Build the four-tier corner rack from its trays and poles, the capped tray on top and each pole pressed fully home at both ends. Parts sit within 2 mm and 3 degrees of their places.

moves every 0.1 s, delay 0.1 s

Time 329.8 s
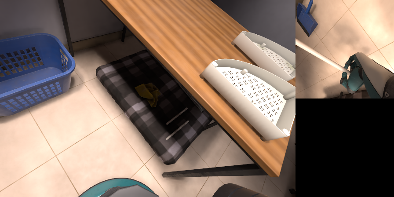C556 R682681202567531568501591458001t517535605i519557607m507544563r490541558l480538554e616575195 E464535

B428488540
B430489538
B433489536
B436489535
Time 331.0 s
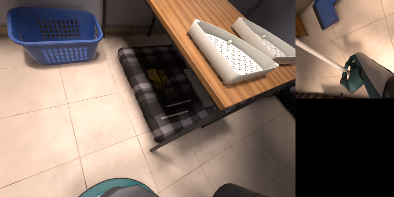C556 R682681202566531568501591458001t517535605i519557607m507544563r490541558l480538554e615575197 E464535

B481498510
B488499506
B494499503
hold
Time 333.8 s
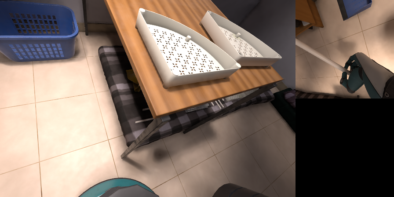C556 R682681201567531568501591458001t517535605i519557607m507544563r490541558l480538554e616575198 E464535

B490454501
B490453501
B489452500
B489451500
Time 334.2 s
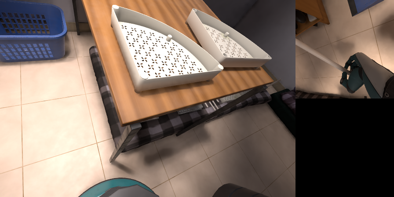C556 R682681201567531568501591458001t517535605i519557607m507544563r490541558l480538554e617575197 E464535

B489449500
B489448500
B488447500
B488447500
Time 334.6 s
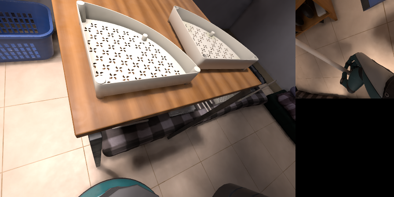C556 R682681201567531568501591458001t517535605i519557607m507544563r490541558l480538554e617575198 E464535

B488446501
B488445501
B488444500
B488444500
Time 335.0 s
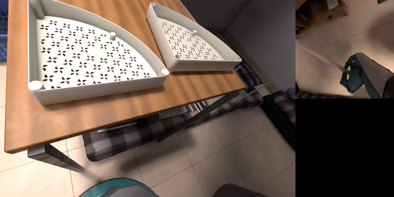C556 R682681201567531568501591458001t517535605i519557607m507544563r490541558l480538554e617575198 E464535

B488443500
B488443500
B487442500
B487442501
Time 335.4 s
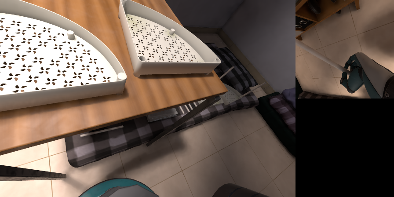C556 R682681201567531568501591458001t517535605i519557607m507544563r490541558l480538554e617575198 E464535

B487441501
B487441500
B487442500
B487442500
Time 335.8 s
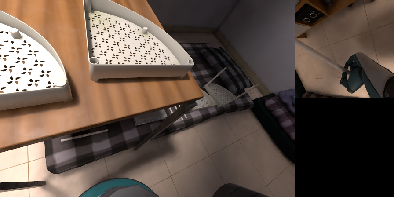C556 R682681201567531568501591458001t517535605i519557607m507544563r490541558l480538554e617575198 E464535

B487442500
B487441500
B487442501
B488442501
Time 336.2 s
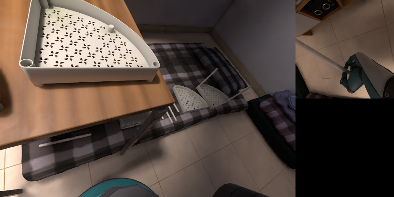C556 R682681201567531568501591458001t517535605i519557607m507544563r490541558l480538554e617575198 E464535

B488442500
B487443500
B487443500
B488444500
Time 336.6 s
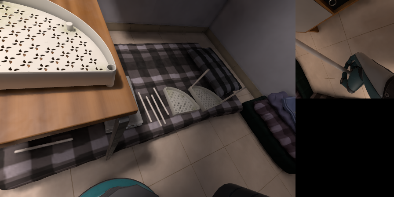C556 R682681201567531568501591458001t517535605i519557607m507544563r490541558l480538554e617575197 E464535

B488444500
B488445501
B488446501
B488447500
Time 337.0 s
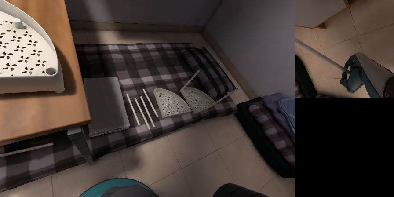C556 R682681201567531568501591458001t517535605i519557607m507544563r490541558l480538554e617575198 E464535

B488447500
B489448500
B489450500
B489451500
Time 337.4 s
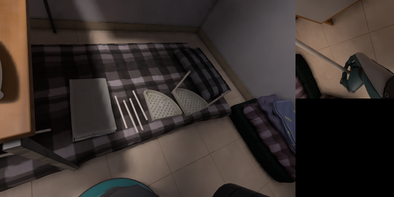C556 R682681201567531568501591458001t517535605i519557607m507544563r490541558l480538554e617575198 E464535

B489452501
B490453501
B490454500
B491456500
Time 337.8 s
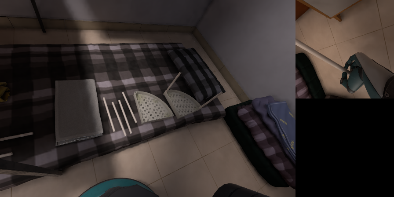C556 R682681201567531568501591458001t517535605i519557607m507544563r490541558l480538554e616575198 E464535

B491457500
B491458500
B491460500
B491462500
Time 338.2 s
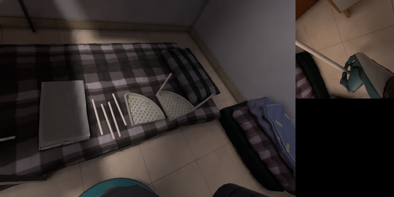C556 R682681201567531568501591458001t517535605i519557607m507544563r490541558l480538554e616575197 E464535

B492463500
B492464500
B493467501
B493469501
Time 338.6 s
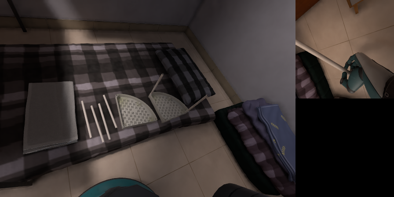C556 R682681201567531568501591458001t517535605i519557607m507544563r490541558l480538554e615575197 E464535

B493470500
B494471500
B494473500
B495476500
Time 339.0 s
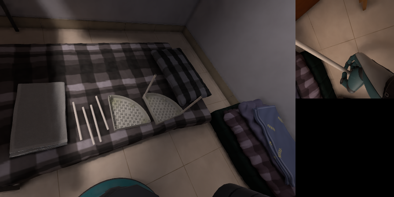C556 R682681201567531568501591458001t517535605i519557607m507544563r490541558l480538554e615575197 E464535

B495478500
B496480500
B496481500
B496483500
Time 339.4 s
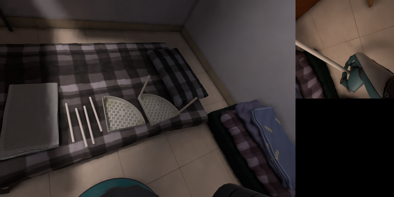C556 R682681201567531568501591458001t517535605i519557607m507544563r490541558l480538554e615575197 E464535

B496485500
B497488500
B498490500
B499492500
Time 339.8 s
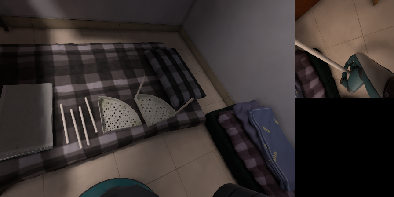C556 R682681201567531568501591458001t517535605i519557607m507544563r490541558l480538554e614575197 E464535

B499494500
B499496500
hold
hold
